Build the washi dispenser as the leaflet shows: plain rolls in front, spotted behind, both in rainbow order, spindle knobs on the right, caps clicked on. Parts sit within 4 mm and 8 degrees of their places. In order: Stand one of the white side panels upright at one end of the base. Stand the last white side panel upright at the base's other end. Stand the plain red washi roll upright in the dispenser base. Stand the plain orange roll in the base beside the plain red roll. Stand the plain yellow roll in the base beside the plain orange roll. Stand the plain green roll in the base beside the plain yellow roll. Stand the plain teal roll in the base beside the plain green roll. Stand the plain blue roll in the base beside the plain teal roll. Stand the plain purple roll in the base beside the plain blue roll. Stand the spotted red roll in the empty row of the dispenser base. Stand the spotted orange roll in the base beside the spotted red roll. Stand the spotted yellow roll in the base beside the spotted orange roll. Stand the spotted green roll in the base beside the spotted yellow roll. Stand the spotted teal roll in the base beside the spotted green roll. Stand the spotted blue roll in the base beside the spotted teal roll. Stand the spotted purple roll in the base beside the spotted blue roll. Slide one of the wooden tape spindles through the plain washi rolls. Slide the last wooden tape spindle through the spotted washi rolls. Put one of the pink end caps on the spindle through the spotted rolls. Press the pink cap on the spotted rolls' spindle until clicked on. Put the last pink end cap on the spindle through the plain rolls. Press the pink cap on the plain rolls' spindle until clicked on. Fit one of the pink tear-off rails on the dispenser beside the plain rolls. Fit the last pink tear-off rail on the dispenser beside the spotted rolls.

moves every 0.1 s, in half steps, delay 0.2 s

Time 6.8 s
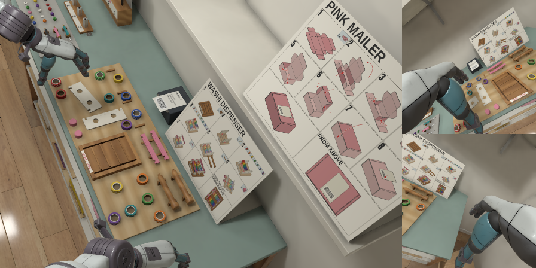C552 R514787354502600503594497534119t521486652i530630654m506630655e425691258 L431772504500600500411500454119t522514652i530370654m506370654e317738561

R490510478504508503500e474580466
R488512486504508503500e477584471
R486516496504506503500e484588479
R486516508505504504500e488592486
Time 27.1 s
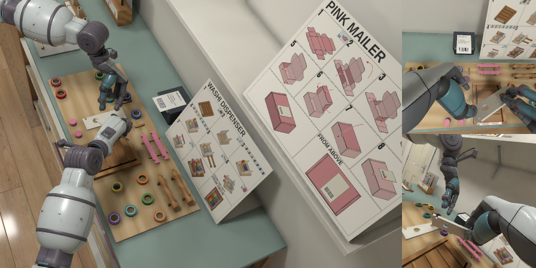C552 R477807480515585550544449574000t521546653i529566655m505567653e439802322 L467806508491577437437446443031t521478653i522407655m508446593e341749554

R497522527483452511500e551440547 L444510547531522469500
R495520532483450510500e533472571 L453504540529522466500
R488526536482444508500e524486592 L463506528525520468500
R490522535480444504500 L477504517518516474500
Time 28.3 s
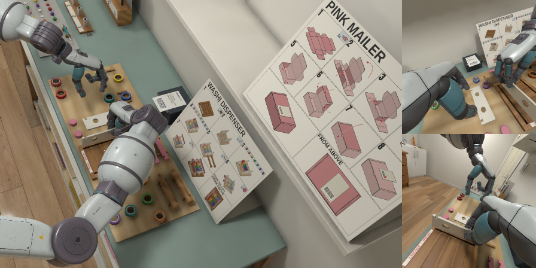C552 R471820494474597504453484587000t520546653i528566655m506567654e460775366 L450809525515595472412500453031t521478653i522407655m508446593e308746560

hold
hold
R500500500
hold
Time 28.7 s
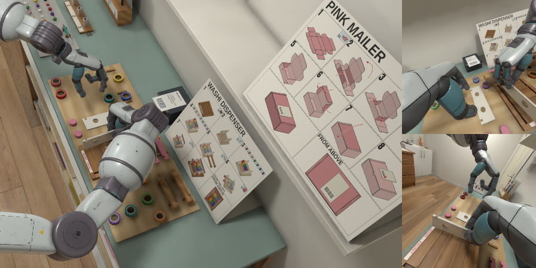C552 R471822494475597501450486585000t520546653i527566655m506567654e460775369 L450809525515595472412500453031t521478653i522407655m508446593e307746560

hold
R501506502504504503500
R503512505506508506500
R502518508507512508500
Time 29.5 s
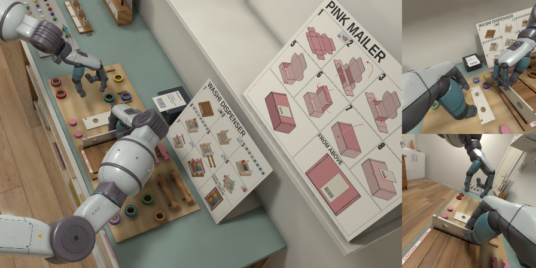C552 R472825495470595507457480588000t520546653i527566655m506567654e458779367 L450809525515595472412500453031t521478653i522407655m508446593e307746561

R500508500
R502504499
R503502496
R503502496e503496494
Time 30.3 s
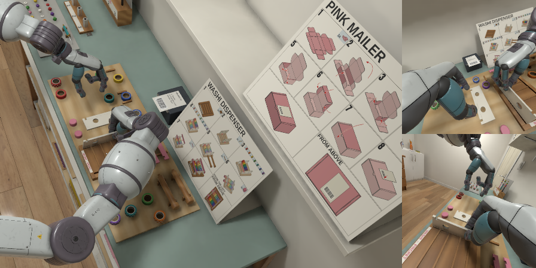C552 R472827495470595507458480588000t520546653i527566655m506567654e458779367 L450809525515595472412500453031t521478653i522407655m508446593e308746560

R501506511488500495500
R499510510487500493500i502482492
R497512511488500491500
R495506507493500492500
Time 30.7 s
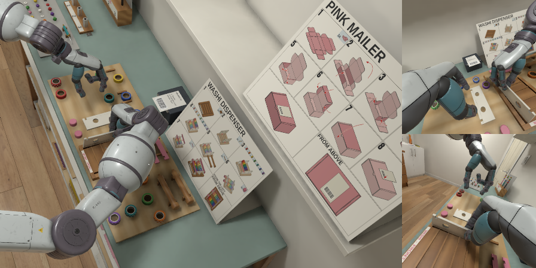C552 R472827496474596501457488589000t520546653i527566655m506567654e459776370 L450809525515595472412500453031t521478653i522407655m508446593e308746560

R494504501499500494500
R494504497503500494500i497484493
R494504497503498494500
R495504498503498496500
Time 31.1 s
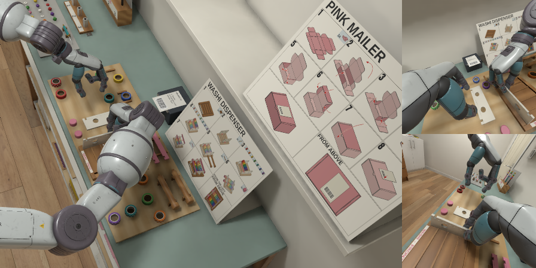C552 R471829497479598497457493590000t522545653i533565655m506567654e459775372 L450809525515595472412500453031t521478653i522407655m508446593e308746561

R496506500
R497506499
R499506498500500500500
hold
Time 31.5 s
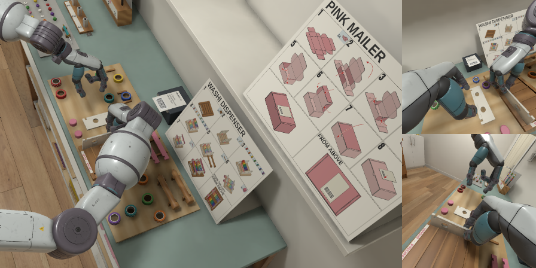C552 R471829497481598498456493589000t522545653i532565655m506567654e459775370 L450809525515595472412500453031t521478653i522407655m508446593e308746560

hold
R497506499
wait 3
R499502498i497483492
R499498498
R499488498503500501500
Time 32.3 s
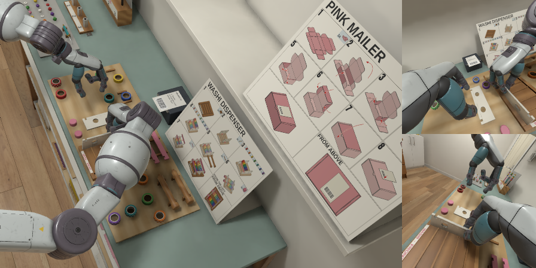C552 R471829497481598499456493590000t522545653i532565655m506567654e459775370 L450809525515595472412500453031t521478653i522407655m508446593e308746560

R503480496506500503500
R505476493512502505500
R504480491514502508500
R503486494513502507500
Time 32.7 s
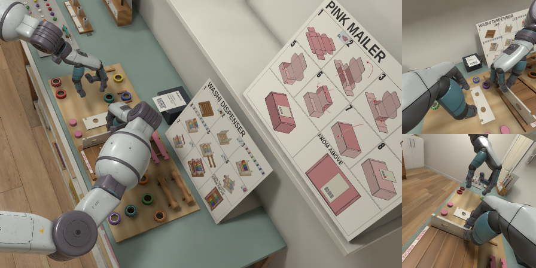C552 R471826497480598501456490589000t522545653i531565655m506567654e460775369 L450809525515595472412500453031t521478653i522407655m508446593e307746561

R503492498509500504500
R502498499504500503500
hold
hold
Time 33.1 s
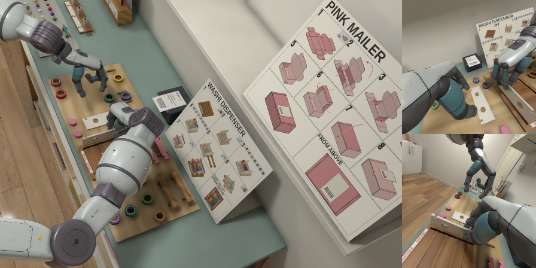C552 R472823496477597509458481589000t522545653i531565655m506567654e459778365 L450809525515595472412500453031t521478653i522407655m508446593e307746561

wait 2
R500504500
R498508501498500501500
R498510501
R498508501498502501500e503496501
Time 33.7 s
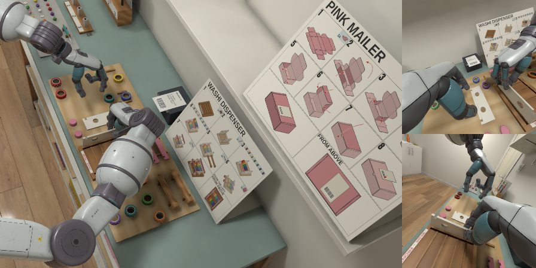C552 R472824496476597509458481589000t522545653i531565655m506567654e459778365 L450809525515595472412500453031t521478653i522407655m508446593e308746560

R500508500
R500508500
R499510498
R499508498
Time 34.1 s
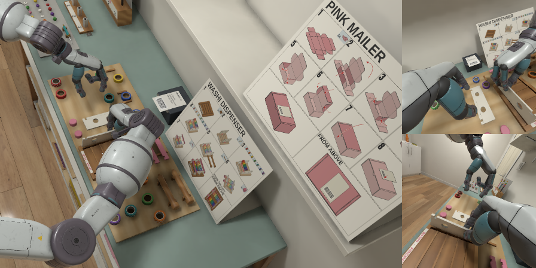C552 R471825496476597508459482589000t522545653i531565655m506567654e459778365 L450809525515595472412500453031t521478653i522407655m508446593e308746561

R502504499
R501504497
R503502496
R503502496498498501500
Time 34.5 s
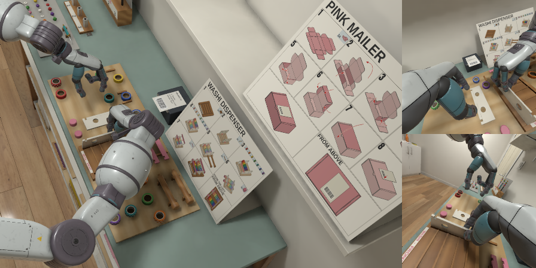C552 R471827496476597508459482589000t522545653i531565655m506567654e459779365 L450809525515595472412500453031t521478653i522407655m508446593e308746561

R503502501495498498500
R502502508491500496500
R501504511490500494500
R500506512489500492500
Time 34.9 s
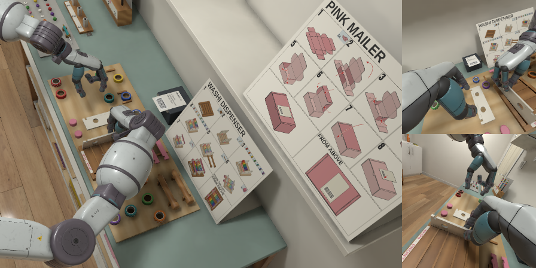C552 R472827495476597507458483589001t522545653i531565655m506568654e459778365 L450809525515595472412500453031t521478653i522407655m508446593e307746561

R500510512489500492500
R496512509489500492500t504522492m500493496
R494506506493500492500
R494502501499500494500
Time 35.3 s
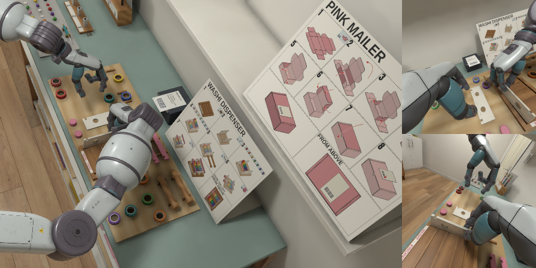C552 R472828497480598499457492590001t522545653i531565655m506568654e460775370 L450809525515595472412500453031t521478653i522407655m508446593e308746560

R495502498503498494500
R496504497503498494500
R497504499503500496500
R497504499
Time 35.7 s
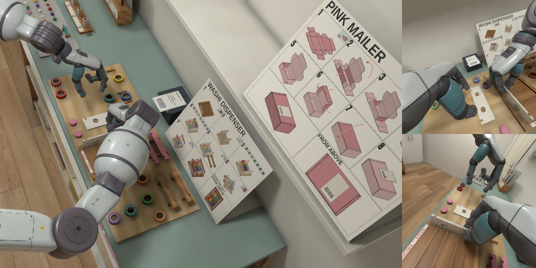C552 R471829497485599497457496590000t522545653i531565655m506567654e460774370 L450809525515595472412500453031t521478653i522407655m508446593e308746561

R497502499502500499500
hold
hold
hold
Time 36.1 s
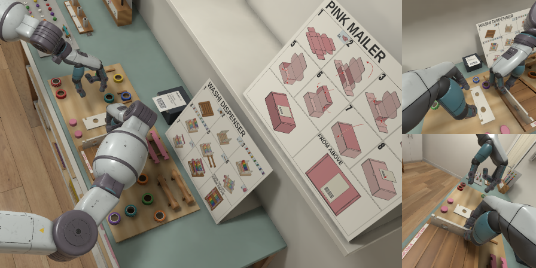C552 R471830497487599499457496590000t522545653i531565655m506567654e460775368 L450809525515595472412500453031t521478653i522407655m508446593e307746561

hold
R500500500t502511497i499491497m500496499 L500502500500508500500t500503500i499497500
Rt500499500i500499500m500499500 L503504501498518501500t500506500i499494500
Ri500501500m500501500 L507510501497532502500
R500500500 L513516499494544501500i500497500
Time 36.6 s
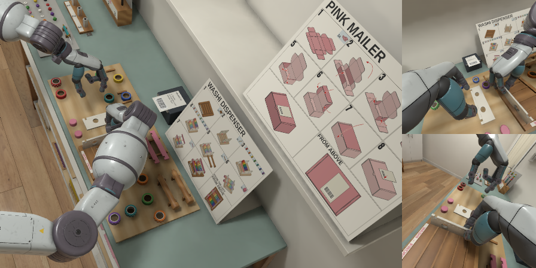C552 R471830497487599499457495590001t522545653i531565655m506568654e460775368 L450809525514595472411500455032t521478653i522406655m508446593e308746561

Rt500500499i500501499m500501499 L520526498494552501500
Ri500501500m500501500 L526532497494554501500
R500500500t500496500i500505500m500505500 L529540495494556501500
Rt500492500i500513499m500509500 L531544494493558504500
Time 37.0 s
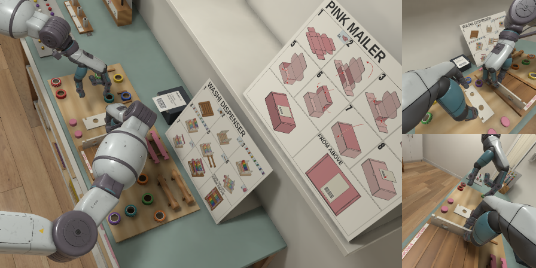C552 R470829497487599499457495590004t521543653i531567655m506569654e460775368 L452812525504594467402498482039t521483653i521401655m508446593e312746560

R500492500t500490500i499513499m500511500 L530546492494558506500
R502482499t500494500i499509500 L532546491496558505500e599538468
R502462499500506500500t500499500 L529542491496560505500e605532462
R502448495498512501500e515474482 L526536493496558505500e609526458
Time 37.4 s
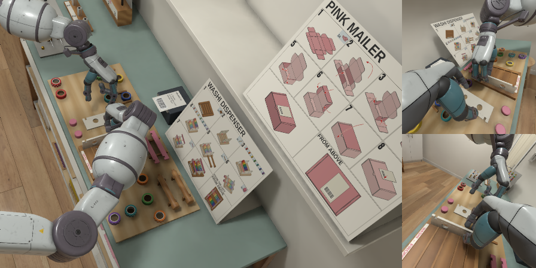C552 R470829497487599499457495590021t521536653i531578654m506577654e460775368 L457821524488592464403496523040t521483653i521401655m508446593e327754556

R509450484499524503500e517474461 L519532494497554504500
R515464469498538505500 L513530495500546504500
R523478446498550508500 L507524496500532504500
R531482428499556507500 L503518496502518503500
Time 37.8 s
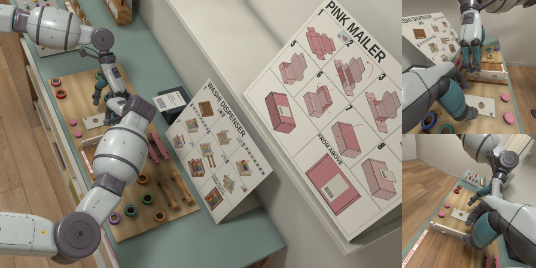C552 R471820496487599499465496593026t521535653i530581654m506581654e463770364 L462829522472591469420496560040t521483653i521401655m508446593e349760548

R541484409499558507500 L500508500501508502500
R544484398499558507500e496488374
R547482391500556509500e492482374
R548484389500554509500e485482378
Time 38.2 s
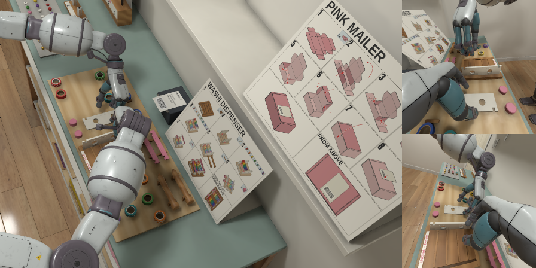C552 R477816482482598504503497600026t521535653i530581654m506581654e464769343 L463833522465590474431494572040t521483653i521401655m508446593e358762543

R548486389502554508500e478484382 L500502500
R547482391501556506500e473482389
R542484399502556508500e470484400
R538486408504556507500e470486414
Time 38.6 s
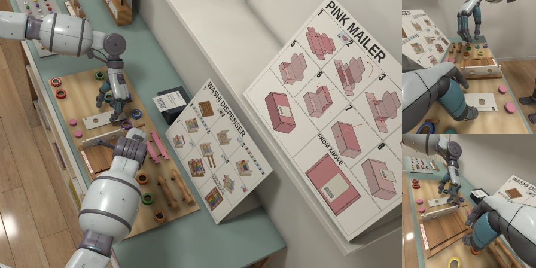C552 R487813460480597512542497591026t521535653i530581654m506581654e461766317 L463833522465590474431494572040t521483653i521401655m508446593e358762543

R530490426504556507500
R522492444503552505500
R514494467502540503500
R506500485501526502500
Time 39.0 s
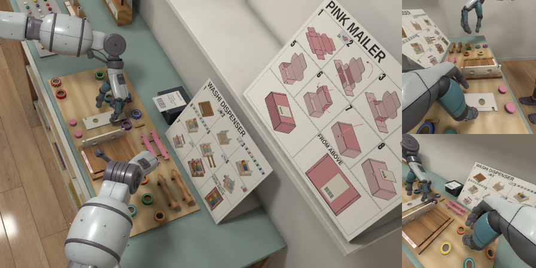C552 R496810441481596523575499567026t521535653i530581654m506581654e455763299 L463833522465590474431494572040t521483653i521401655m508446593e358762543

R503500496501514502500
hold
hold
hold
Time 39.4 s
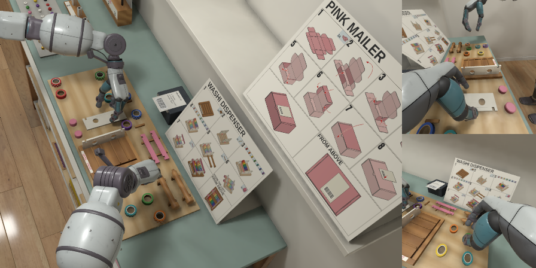C552 R498809437485595528587499549026t521535653i530581654m506581654e453764295 L463833522465590474431494572040t521483653i521401655m508446593e358762543

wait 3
R498502501 L501500502
hold
L501500502
hold
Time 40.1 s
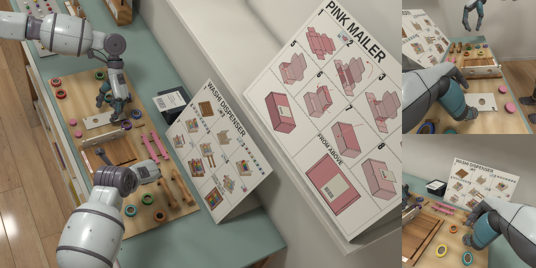C552 R498809437485595528587500549026t521535653i530581654m506581654e453764295 L463833522465590474431494572040t521483653i521401655m508446593e358762543

hold
L500502500498510501500
L502506499494520501500
L505512497490532503500
L505518497489538504500
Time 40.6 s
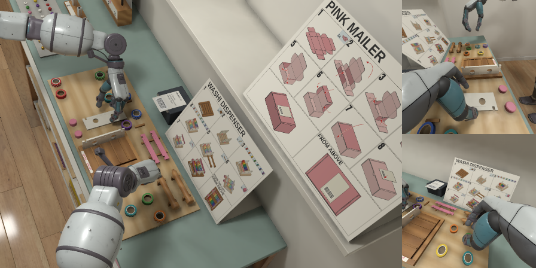C552 R497809437485595528587500549026t521535653i530581654m506581654e453764295 L463833523465590474432494574040t521483653i521401655m508446593e359762542

L503522498491530505500
L502526499495516503500
L498524501
L498518501
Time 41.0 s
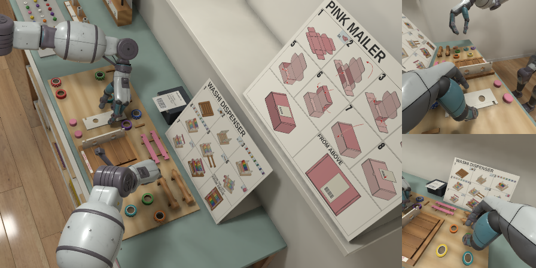C552 R498809437485595528587500549026t521535653i530581654m506581654e453764295 L463836522458587476450500587040t521483653i521401655m508446593e373764533

hold
hold
hold
L500502500
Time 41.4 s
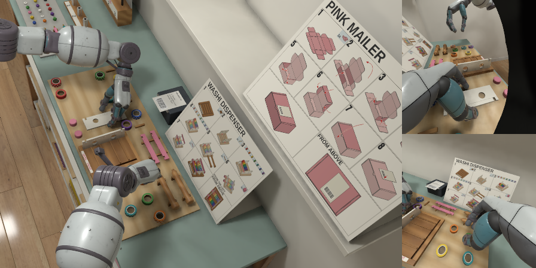C552 R497809437485595528587500549026t521535653i530581654m506581654e453764295 L463840522457587476453500588040t521483653i521401655m508446593e376766530

L500502500500502500500
hold
hold
Rt500498500i500502500m500502500 Lt499497500i500502500
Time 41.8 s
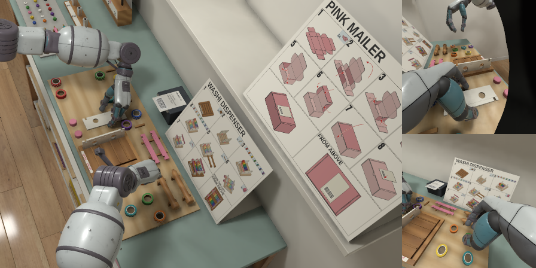C552 R497809437485595528587500549026t521535653i530581654m506581654e453764295 L463840522457587477453500588040t522484653i521401655m508446593e376766530

Rt500495500i500505500m500505500 Lt500494500i500505500
Rt500491500i500509500m500508500
Rm500507500 Li500505500
Lt499496500i500505500
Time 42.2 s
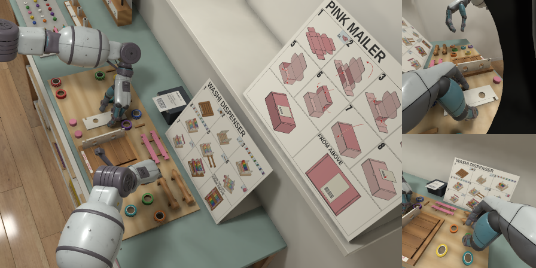C552 R497809437485595528587500549032t521532653i530584654m506585654e453764295 L463840522456587477453500588036t522481654i521403655m508446593e376766530

Lt499496500i500505500
Lt499496500i500505500
Lt499495500i500505500
Lt500494499i501505500
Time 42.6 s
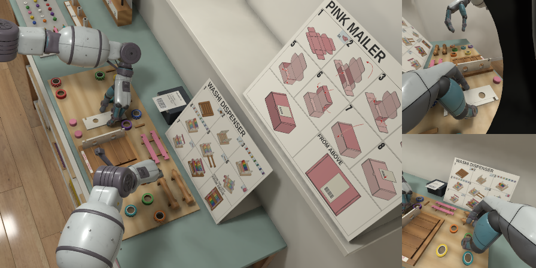C552 R497809437485595528587500549044t521526653i530590655m506590654e453764295 L463840522456587477453500588031t522478654i522407655m508446593e376766530

Li500501500
Li501504499
Lt500495499i501507499m500500498
Lt499495499m500500497
Lt499495499
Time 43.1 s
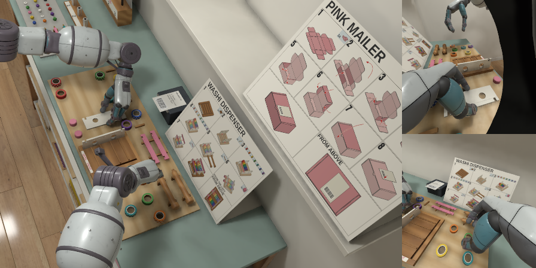C552 R497809437485595528587500549044t521526653i530590655m506590654e453764295 L463840522456587477453500588026t522474653i522409655m508446593e376766530

Lt499494499i500506499m500500497
R501502502 L500502500t499494499i500506499
L500500500t499494499i500506499m500499497
L500494500t500493499i501506499
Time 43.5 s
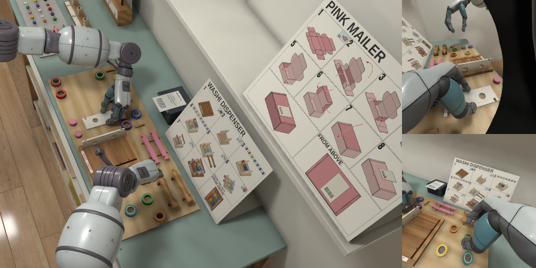C552 R497809437485595528587500549044t521526653i530590655m506590654e453764295 L463839522456587477453500588019t523470652i523415654m508446589e376766530

L500484500t500492499i501507499m500500498e494486510
L501464497i501508498m501500498e489478517
L502446495500496500500i500507499m501500496e483476523
L506436483504490503500e474476528
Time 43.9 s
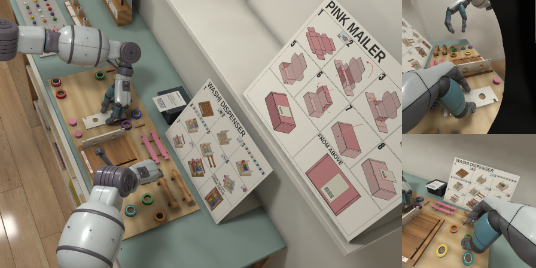C552 R498809437485595528587500549044t521526653i530590655m506590654e453764296 L463838522456587477453500588018t522469653i523416654m508445586e375765531

L511432474509482504500m500500496e465472535
L514444467515470506500t500492498i501508498m500500497e456474540
L512460468516458509500t501490498i502511497m500499497e452474541
L514470467517452511500t501487497i502513496
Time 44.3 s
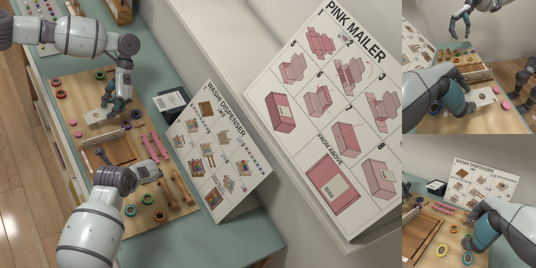C552 R497809437485595528587500549044t521526653i530590655m506590654e453764296 L464826519457587477448496585018t522469653i523416655m509445582e371759536

L514474467518450513500t501485496i502515496
L514480467518450515500t501484496
L515480469515450519500t501483496i502516496
L517480468513450520500t502482495i503517495e499466510
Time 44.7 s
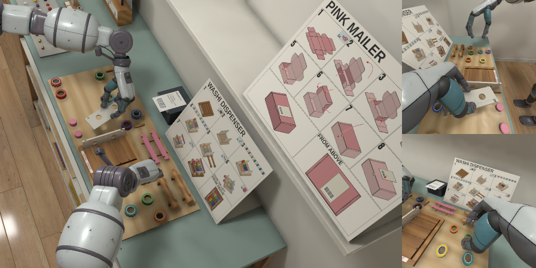C552 R497809437485595528587500549044t521526653i530590655m506590654e453764296 L467818512457587475425481563019t522469653i523416654m509444579e362754544

L517482468512450521500t502481495i503518495e504464507
L515482469510450522500t502480495i503519495e509466504
R498500501499500498500 L515486469506452524500
R496496505501498493500 L514486472504452523500
